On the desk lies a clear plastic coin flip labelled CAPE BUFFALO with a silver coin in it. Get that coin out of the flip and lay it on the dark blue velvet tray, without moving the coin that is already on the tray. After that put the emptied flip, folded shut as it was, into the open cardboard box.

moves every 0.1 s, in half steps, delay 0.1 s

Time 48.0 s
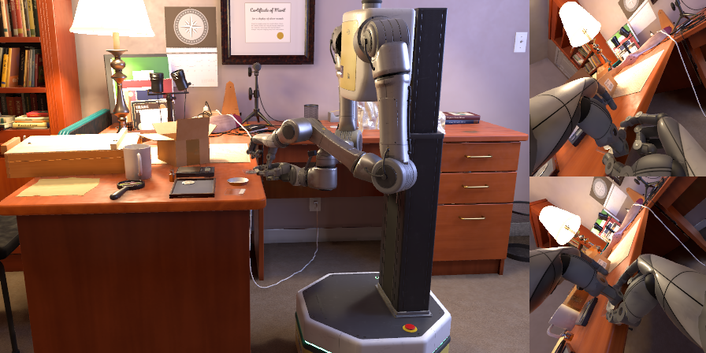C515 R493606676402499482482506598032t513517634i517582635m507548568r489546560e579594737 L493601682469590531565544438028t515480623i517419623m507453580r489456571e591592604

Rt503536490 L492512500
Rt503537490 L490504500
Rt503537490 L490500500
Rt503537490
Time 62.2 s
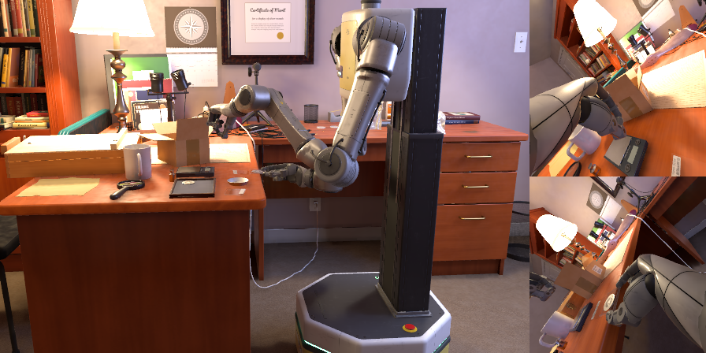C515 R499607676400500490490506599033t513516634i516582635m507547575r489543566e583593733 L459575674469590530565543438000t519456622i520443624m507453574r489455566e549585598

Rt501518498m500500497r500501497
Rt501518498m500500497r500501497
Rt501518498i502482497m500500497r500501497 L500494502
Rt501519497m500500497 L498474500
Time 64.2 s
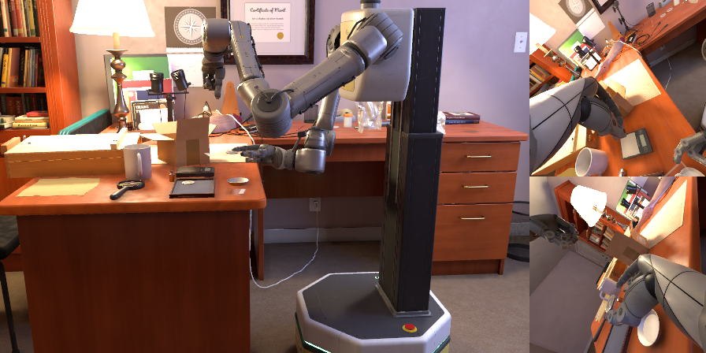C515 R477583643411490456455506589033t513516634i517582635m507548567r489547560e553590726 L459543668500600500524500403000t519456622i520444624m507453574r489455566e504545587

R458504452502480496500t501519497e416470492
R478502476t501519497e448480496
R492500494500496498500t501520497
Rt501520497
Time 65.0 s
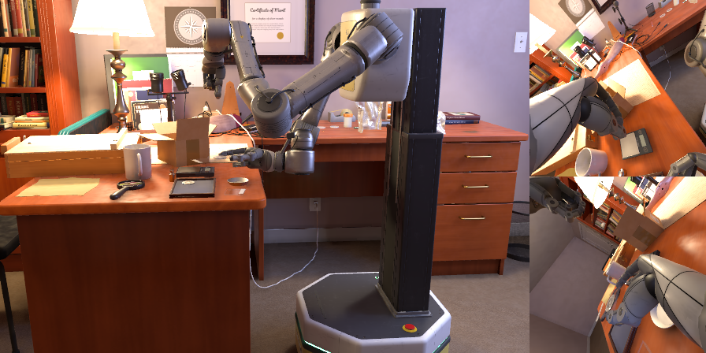C515 R470584633417492445445506583033t513516634i517582635m507548567r489547560e536584724 L460543668500600500524500403000t519456622i520444624m507453574r489455566e504545587

R500526500508500488500t501520497
R498532500510500486500t501519497
R498532500510500486500t501519497e486494498
R496524498512500482500t501519497e476488498
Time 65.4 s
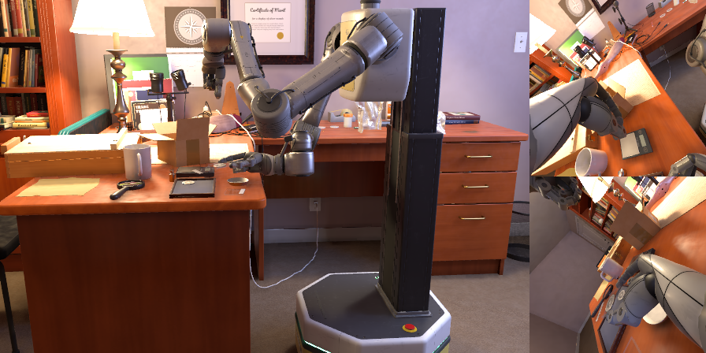C515 R470591633416502445446506584033t513516634i517582635m507548567r489547560e537585723 L460543668500600500524500403000t519456622i520444624m507453574r489455566e504545587

R494514496514500478500t501520497e472486496
R494510496516500476500t501520497e474488496
R496508498516498476500t501519497e472486494
R496502498512500482500t501519497e478488496
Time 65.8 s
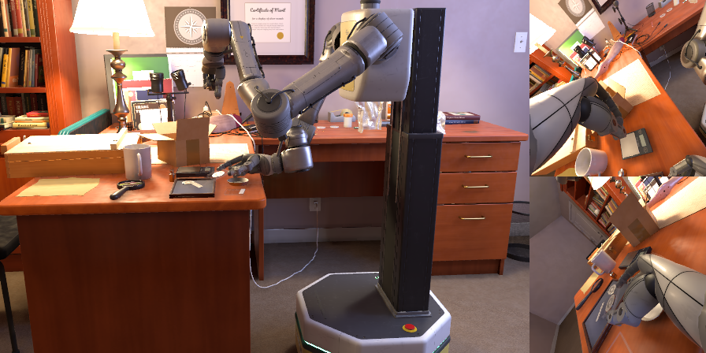C515 R468595632418521447446505584033t513516634i517582635m507548567r489547560e532582723 L460543668500600500524500403000t519456622i520444624m507453574r489455566e504545587

R498496500506500490500t501519497
R500492500502500496500t501520497e486492498
R500490500502500496500t501520497e480488498
R498492500504500496500t501520497e484490496
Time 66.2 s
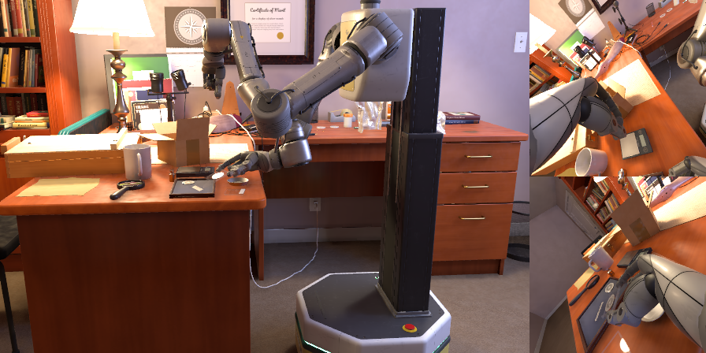C515 R468595632420530448446505584033t513516634i517582635m507548567r489547560e528580722 L460543668500600500524500403000t519456622i520444624m507453574r489455566e504545587

R498492500504500496500t501519497e490494498
R500492500502500496500t501519497
R500492500502500496500t501520497
R500492500502500496500t501520497
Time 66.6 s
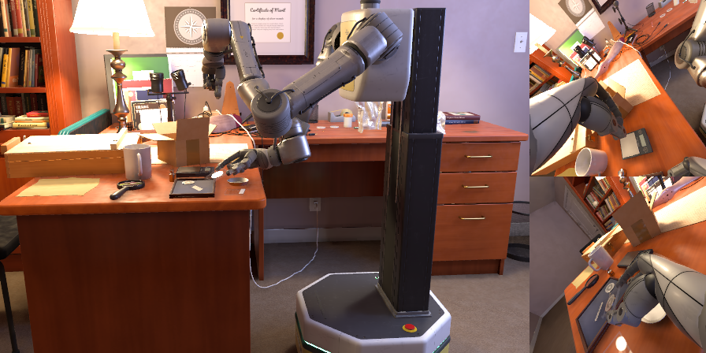C515 R467594631421534448447505584033t513516634i517582635m507548567r489547560e526579721 L460543668500600500524500403000t519456622i520444624m507453574r489455566e504545587

R500494500502500496500t501520497
R500494502504500496500t501519497e486492496
R498492502504500496500t501519497e480486496 Lt500499499
Rt501520497e486490498
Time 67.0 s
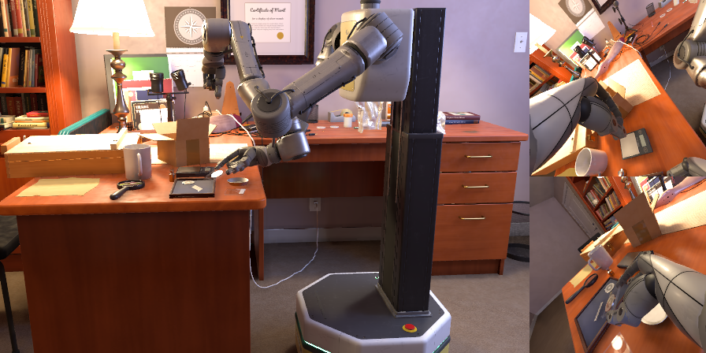C515 R467593631422537449447504585033t513516634i517582635m507548567r489547560e524578721 L460543668500600500524500403000t519456622i520444624m507453574r489455566e504545587

Rt501520497
Rt501520497 Li500501499
Rt501519497
Rt501519497 Lt500498500
Rt501520497
Rt501520497
R500492500t501520497 Li500502499
R498488498t501519497
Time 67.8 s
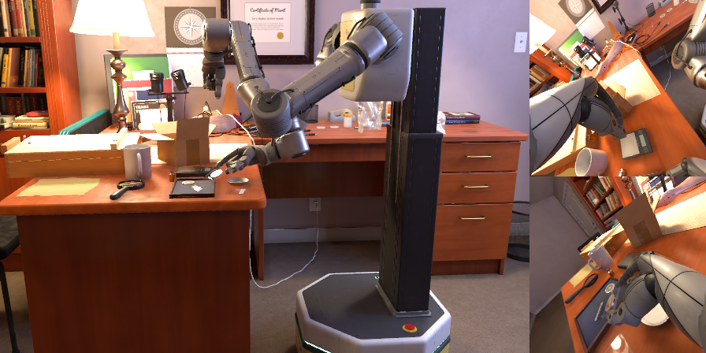C515 R467593631423538449447504585033t513516634i517582635m507548567r489547560e523577720 L460543668500600500524500403000t518457622i520443623m507453574r489455566e504545587

R500488500t501519497
R500488502500500498500t501520497 Li501502499
R500490500t501520497e486490498 Lt501498499
R500492500502500498500t501520497e480486496
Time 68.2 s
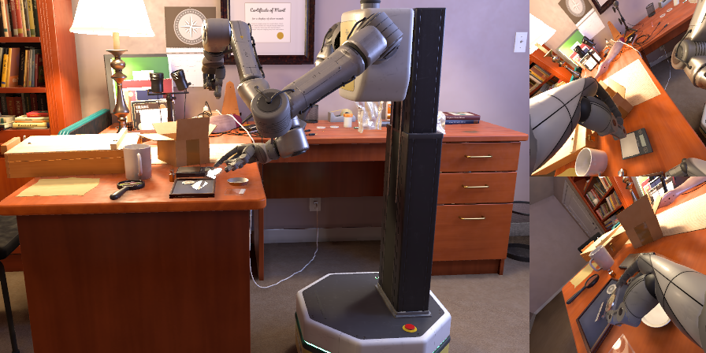C515 R466591631423539449447505585033t513516634i517582635m507548567r489547560e522577720 L460543668500600500524500403000t518457622i520443623m507453574r489455566e504545587

R500494500502500496500t501520497e486490496
R500494500502500496500t501520497
Rt501520497
Rt501520497
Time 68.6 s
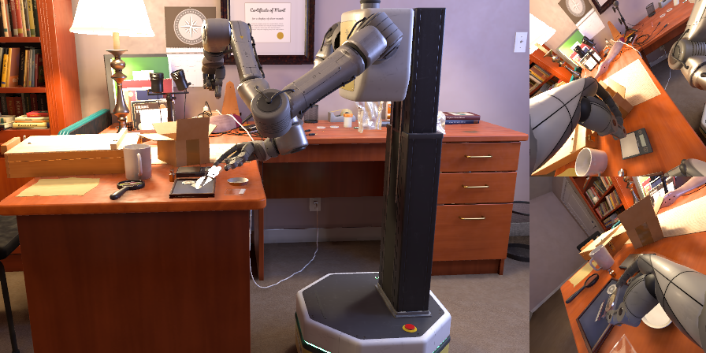C515 R466590630424541450447505585033t513516634i517582635m507548567r489547560e519574719 L460543668500600500524500403000t519456622i520443623m507453574r489455566e504545587

Rt501520497
Rt501520497
Rt501520497
Rt501520497
Rt501520497 Li500503499
R500498502500500498500t501520497e492494498
R500498500502500496500t501520497i501482497e484488496
